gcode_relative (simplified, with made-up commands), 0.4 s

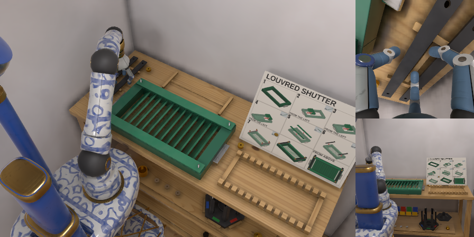R 522 265 27, 0 0 -100, 2 100 0, 58, tips 0 -38 147, 32 18 146, -32 19 146. Base. Camera -328 -629 1220, 51 36 -78, 54 -84 -3

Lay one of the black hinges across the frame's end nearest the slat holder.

G91 G1 X0.3 Y-1.1 Z-3.7 A0.0 B0.0 C0.0 S55.6
M100 (thumb) 0.0 4.1 0.5
M100 (index) -3.0 -1.5 0.5
M100 (middle) 2.5 -1.5 0.5
